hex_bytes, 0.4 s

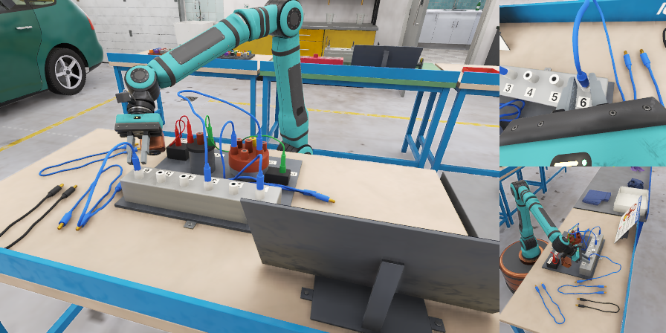R -288 366 669, 5 65 -76, -100 0 -7, 22. Base. Camera 485, 0 50 87, 100 0 0

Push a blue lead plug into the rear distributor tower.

7FC80B6D0800800800CBD800800800
